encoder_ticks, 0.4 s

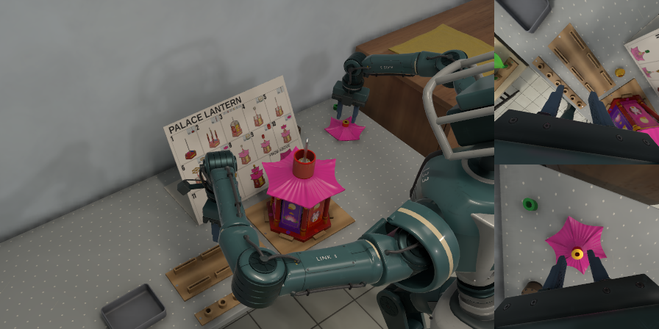R joints 97 34 -124 54 -66 70 -97, 596 -341 53, 0 0 -100, -93 -36 0, 40. L joints 116 67 -113 102 100 -89 -120, 441 362 173, 0 0 -100, 46 -89 0, 47. Torso joints 324. Base. Camera -202 918 1175, 52 -52 -68, -69 -72 2
3157,2440,635,2665,1294,2844,941,40,3363,2808,760,3205,3182,1037,684,47,324,0,0,2048

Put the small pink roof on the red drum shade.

3142,2441,635,2666,1290,2829,942,40,3363,2808,760,3205,3182,1037,684,47,323,0,0,2048
